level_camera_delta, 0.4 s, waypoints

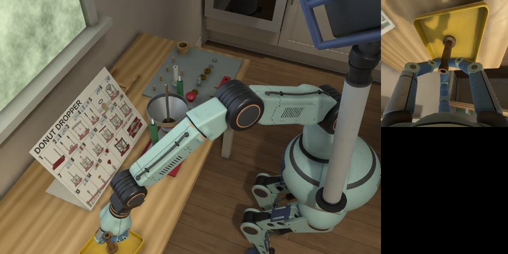R -247 1030 434, -36 93 -12, 30 0 -95, 16, tips 0 -17 146, 14 7 146, -14 7 146. Base. Camera 1120, 0 77 64, 100 0 0

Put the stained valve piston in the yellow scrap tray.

R500496500500501500505t500496500i503502500m497502500 B500500500
